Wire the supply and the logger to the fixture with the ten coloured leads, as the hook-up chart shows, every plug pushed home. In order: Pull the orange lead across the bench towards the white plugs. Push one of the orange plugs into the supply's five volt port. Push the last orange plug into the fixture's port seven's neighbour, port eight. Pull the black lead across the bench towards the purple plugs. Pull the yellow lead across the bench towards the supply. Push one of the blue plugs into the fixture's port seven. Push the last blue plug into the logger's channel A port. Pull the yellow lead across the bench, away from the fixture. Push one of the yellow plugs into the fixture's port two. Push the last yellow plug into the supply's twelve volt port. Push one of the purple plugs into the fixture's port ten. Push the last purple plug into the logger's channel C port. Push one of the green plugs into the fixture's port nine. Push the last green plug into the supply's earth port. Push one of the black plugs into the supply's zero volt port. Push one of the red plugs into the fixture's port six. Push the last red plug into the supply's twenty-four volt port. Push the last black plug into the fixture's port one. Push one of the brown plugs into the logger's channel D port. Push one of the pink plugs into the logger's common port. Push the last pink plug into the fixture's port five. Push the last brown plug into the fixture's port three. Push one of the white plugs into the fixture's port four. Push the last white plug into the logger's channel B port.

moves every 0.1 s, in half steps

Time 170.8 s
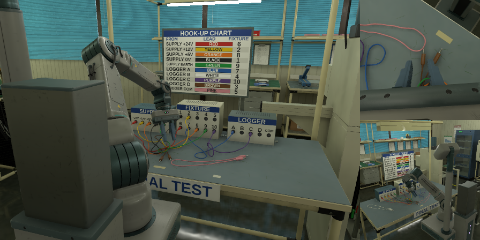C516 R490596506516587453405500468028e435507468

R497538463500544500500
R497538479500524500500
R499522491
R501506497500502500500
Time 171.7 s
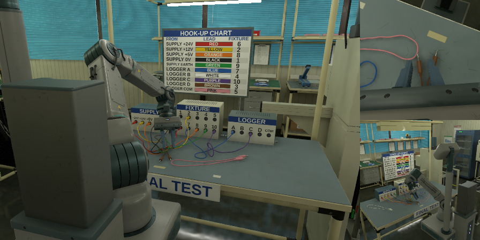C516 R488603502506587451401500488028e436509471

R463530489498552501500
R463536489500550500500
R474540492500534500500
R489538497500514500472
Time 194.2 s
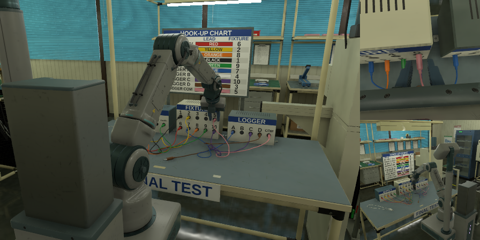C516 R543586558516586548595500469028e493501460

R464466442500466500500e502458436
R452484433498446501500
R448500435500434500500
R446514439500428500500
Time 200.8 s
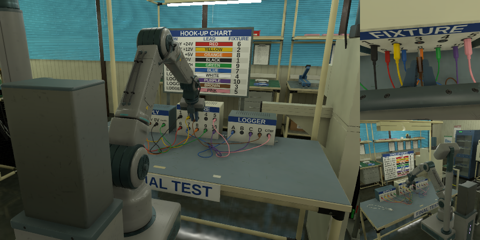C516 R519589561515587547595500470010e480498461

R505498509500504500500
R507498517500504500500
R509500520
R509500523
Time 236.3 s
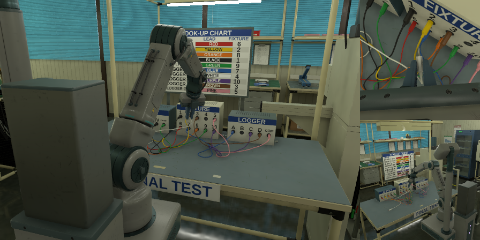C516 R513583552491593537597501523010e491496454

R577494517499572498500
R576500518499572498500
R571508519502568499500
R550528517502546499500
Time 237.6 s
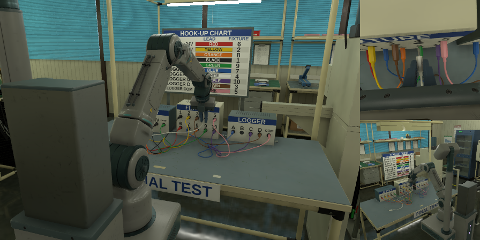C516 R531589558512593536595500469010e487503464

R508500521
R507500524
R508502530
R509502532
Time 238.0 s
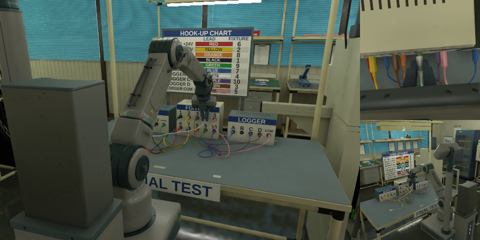C516 R532589562512593535595500468010e488506467

R510502533
R508502530
R508504525
R505502513
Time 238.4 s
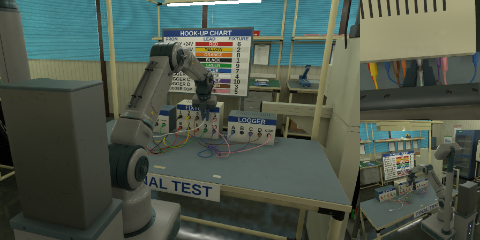C516 R533589564511594532595500468010e489509470

R501502502
R500502500508500498500
R500502500
hold
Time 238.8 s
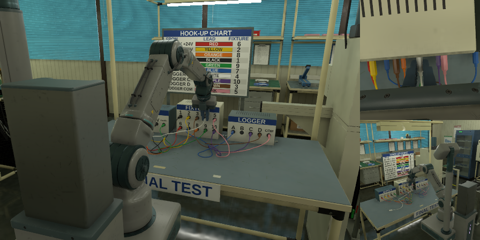C516 R533589563512593535595500468010e489507468

hold
R498502501502500499518
hold
R500500500
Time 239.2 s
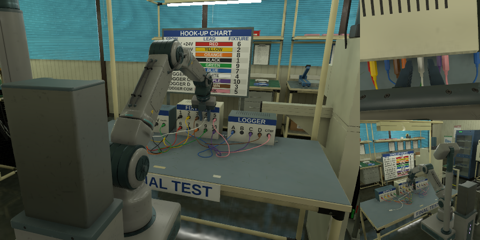C516 R532589564512593536595500468028e489507468

hold
R499488491
R491468477
R470458464500494500500
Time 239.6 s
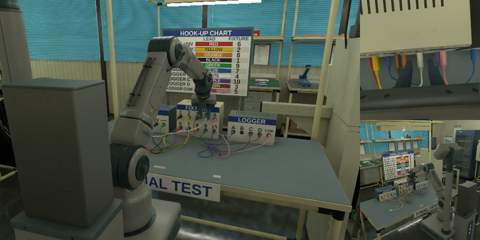C516 R531585561512592536595500468028e488504466

R435464459502484499500
R403484464502474499500
R382500469504468500500
R375514476504466500500
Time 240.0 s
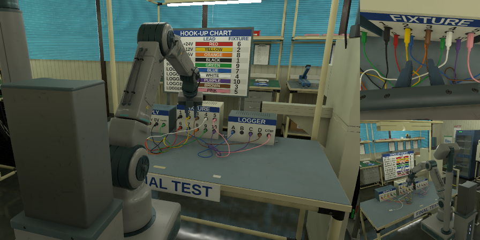C516 R511583554505591540599500487028e482495456

R371518478503466501500
R371518478503464501500
R371520478503464501500
R373518477504464500500
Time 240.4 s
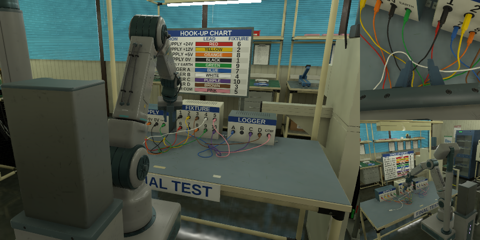C516 R485587549495590542599500512028e476490450

R372518479504464502500
R374518478504464502500
R372518479504466502500
R371518478504466502500
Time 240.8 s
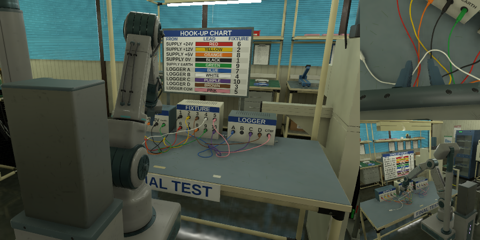C516 R458591545484589542593500536028e473489448

R371516478504464502500
R373518477504464502500
R371518478504464502500
R373520477504466502500
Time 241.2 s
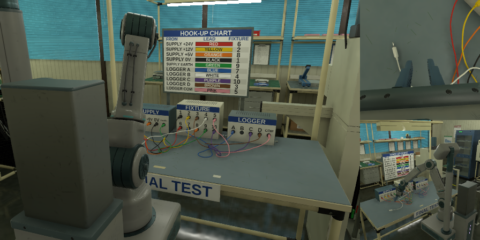C516 R432594540472588539581500559028e469490450

R376520477502466503500
R397524481502470503500
R433538488502480503500
R468536493501490502500
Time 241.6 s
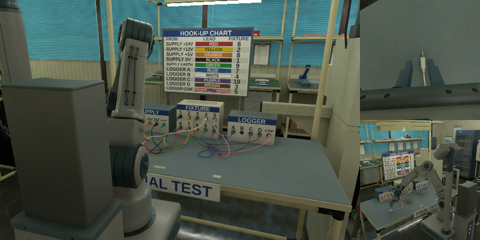C516 R414601537464587534569500572028e466493457

R489520497
hold
hold
hold
R508524509500504500500
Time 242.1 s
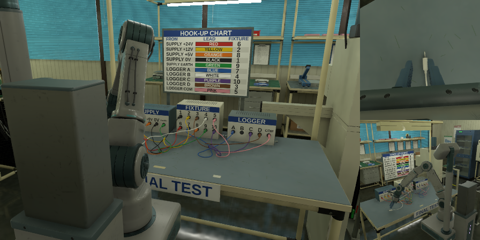C516 R413602537464587534569500573028e466494458

R512546516500506500500
R511558515
R506548506500502500500
R503530501
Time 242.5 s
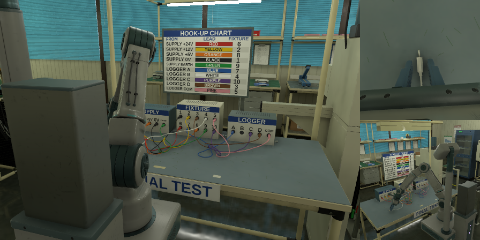C516 R415612540465587535571500571028e466499465

hold
hold
R502498499500500500472
hold
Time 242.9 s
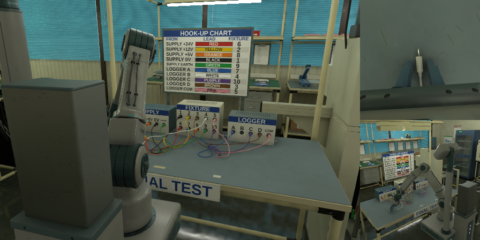C516 R415613540465587535571500571016e466500466

hold
hold
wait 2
R500472500
R500440500
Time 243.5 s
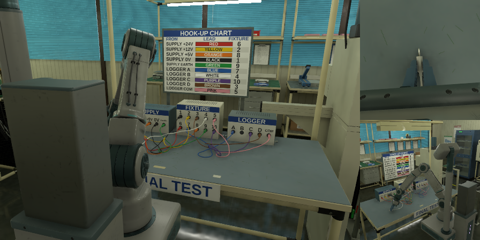C516 R415612540465587535571500571010e466499465

R509410499500502500500
R523400500500504500500
R559410503500512500500
R594428503500518500500
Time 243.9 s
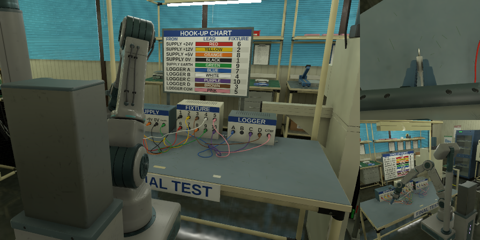C516 R420593540466587537573500568010e468491453

R617446502500522500500
R624456502500524500500
R627468503500526500500
R629478503500526500500
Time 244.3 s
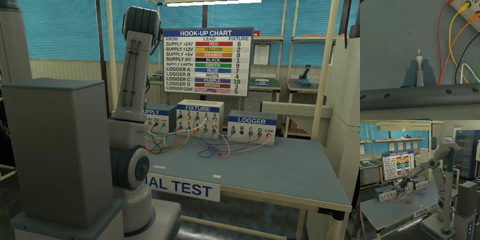C516 R445583540473587542584500554010e473486442

R629488503500526500500
R631494502499526498500
R631498502499526498500
R631500502500526500500
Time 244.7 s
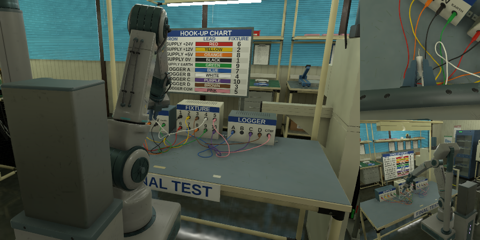C516 R472581540481587546592500538010e479485438

R633502501500526500500
R633502501500526500500
R631502502500526500500
R631502502500526500500
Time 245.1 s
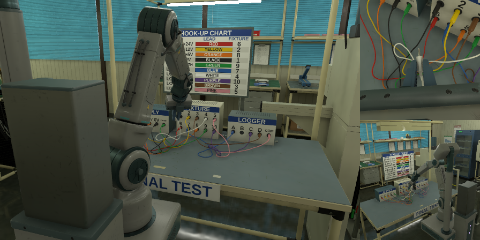C516 R499582540489587549598501520010e485487439

R631502502499526498500
R631500502501528497500
R631502502502528499500
R631508502500526500500
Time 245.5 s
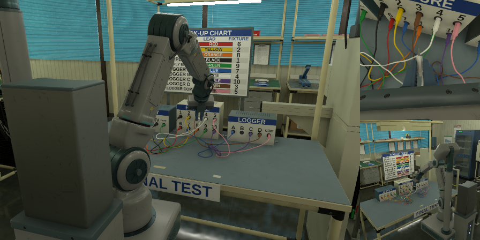C516 R526582541499587550600500501010e493491441

R631516502500526500500
R628526502500526500500
R624534502502526499500
R621544501501524497500
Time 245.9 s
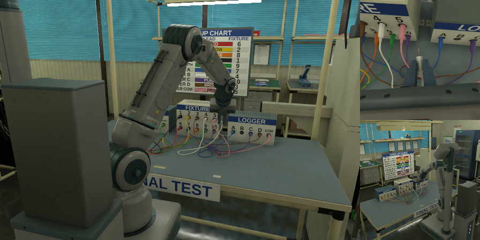C516 R552587541508587549599501483010e503498447

R613552504499522498500
R598556505500520500500
R564558507
R527552507502506499500
